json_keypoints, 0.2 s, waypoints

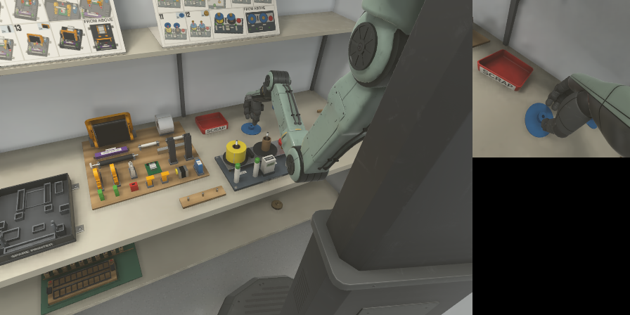R 677 86 57, 0 0 -100, 97 24 0, 30, tips 19 31 149, 31 81 150, 8 81 150, -13 49 80. Base. Camera -332 297 747, 74 -11 -67, -10 -99 6
{"arm": {"points": [676.6, 85.4, 176.7, 652.3, 79.5, 56.7, 700.9, 91.8, 56.7], "thumb": [19.5, 31.5, 148.6], "index": [30.6, 80.5, 149.7], "middle": [8.4, 80.9, 150.2], "ring": [-13.3, 48.6, 80.1]}, "base": [0.0, 0.0, 0.000]}

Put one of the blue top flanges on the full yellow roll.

{"arm": {"points": [676.6, 85.4, 160.6, 652.4, 79.5, 40.6, 701.0, 91.8, 40.6], "thumb": [19.6, 31.5, 148.2], "index": [30.6, 80.6, 150.5], "middle": [8.5, 81.1, 150.3], "ring": [-13.3, 48.6, 80.2]}, "base": [0.1, 0.0, 0.000]}
